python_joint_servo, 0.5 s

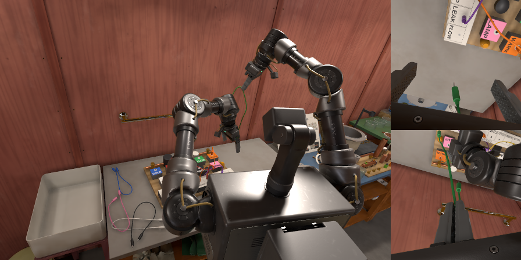R joints 147 1 -130 51 -72 65 98, 596 -101 582, 27 28 -92, -72 70 0, 2. L joints 116 -6 -113 71 -54 30 105, 585 -83 263, 9 -28 -96, 95 31 -1, 110. Torso joints 720. Camera -329 333 922, 84 -19 -51, -18 -98 7
right.servo_j([2.564, 0.026, -2.263, 0.895, -1.260, 1.141, 1.710])
right.gripper.move(0.002)
left.servo_j([2.028, -0.100, -1.969, 1.243, -0.949, 0.528, 1.826])
left.gripper.move(0.110)
torso.move(0.720)

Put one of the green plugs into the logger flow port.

right.servo_j([2.563, 0.023, -2.261, 0.891, -1.264, 1.139, 1.717])
right.gripper.move(0.000)
left.servo_j([2.011, -0.211, -1.999, 1.069, -0.953, 0.594, 1.790])
